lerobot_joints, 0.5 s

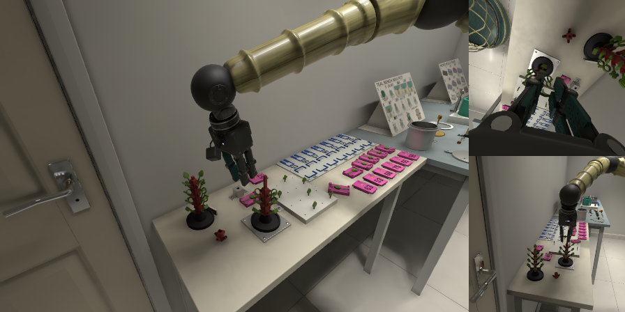R joints 108 -1 66 74 -72 -87 -26, 779 176 208, 2 -28 -96, 100 9 0, 20. Torso joints 664. Camera 400 473 506, 72 -52 -46, -61 -79 -7
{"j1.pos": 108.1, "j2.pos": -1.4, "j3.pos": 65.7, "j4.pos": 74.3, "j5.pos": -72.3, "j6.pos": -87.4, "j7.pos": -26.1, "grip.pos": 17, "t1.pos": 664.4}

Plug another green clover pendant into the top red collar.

{"j1.pos": 106.0, "j2.pos": -3.9, "j3.pos": 62.8, "j4.pos": 73.5, "j5.pos": -71.4, "j6.pos": -88.1, "j7.pos": -17.3, "grip.pos": 0, "t1.pos": 664.5}
